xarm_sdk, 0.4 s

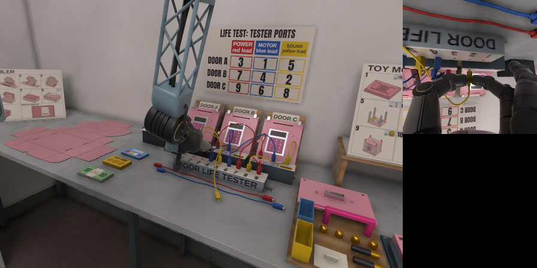R 564 538 85, 44 72 -54, -84 54 3, 4, tips 0 -16 158, 30 93 177, 0 12 161, -30 93 177. Base. Camera 375 -188 402, 27 90 -34, 96 -27 5
arm.set_servo_cartesian([564.5, 538.3, 84.7, 176.5, 56.9, -125.6])
arm.set_gripper_position(25)
arm.move_thumb(0.0, -15.7, 158.0)
arm.move_index(30.3, 93.2, 176.7)
arm.move_middle(0.0, 12.1, 160.9)
arm.move_ring(-30.3, 93.3, 177.1)
base.move(0.0, 0.0, 0.0)

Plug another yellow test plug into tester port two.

arm.set_servo_cartesian([564.1, 538.2, 79.7, 176.4, 56.9, -125.6])
arm.set_gripper_position(0)
arm.move_thumb(0.0, -8.6, 154.0)
arm.move_index(30.3, 93.8, 176.4)
arm.move_middle(0.0, -0.9, 152.9)
arm.move_ring(-30.3, 93.9, 176.2)
base.move(0.0, 0.1, 0.0)
